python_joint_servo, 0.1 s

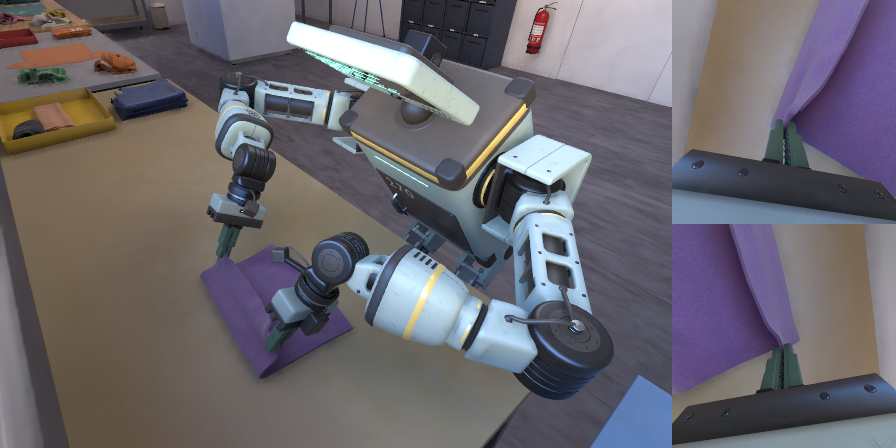R joints 140 40 -104 117 -113 69 -4, 569 -136 59, 53 9 -84, 85 -8 52, 3. L joints 120 42 -81 112 -116 73 -15, 595 136 59, 52 -22 -83, -86 -12 -50, 4. Torso joints 279. Base. Camera 750 516 626, -48 -63 -61, -80 60 0
right.servo_j([2.437, 0.693, -1.811, 2.039, -1.977, 1.211, -0.067])
right.gripper.move(0.003)
left.servo_j([2.099, 0.741, -1.419, 1.950, -2.029, 1.274, -0.263])
left.gripper.move(0.004)
torso.move(0.279)
base.move(0.000, 0.000, 0.000)

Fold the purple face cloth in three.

right.servo_j([2.421, 0.704, -1.835, 2.144, -2.120, 1.245, 0.055])
right.gripper.move(0.000)
left.servo_j([2.071, 0.767, -1.442, 2.051, -2.165, 1.278, -0.161])
left.gripper.move(0.003)
